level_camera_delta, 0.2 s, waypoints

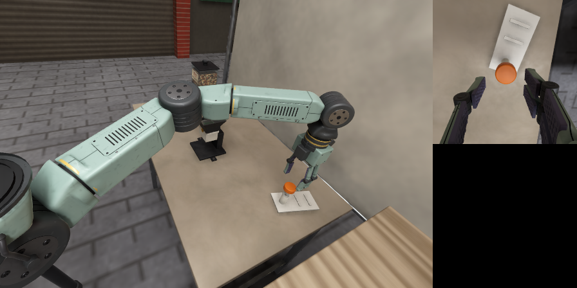R 302 462 413, 0 100 0, 46 0 -89, 57. Base. Camera 608, 7 65 76, 99 -10 0

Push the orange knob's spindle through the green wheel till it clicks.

R501520498500501499500 B500500500
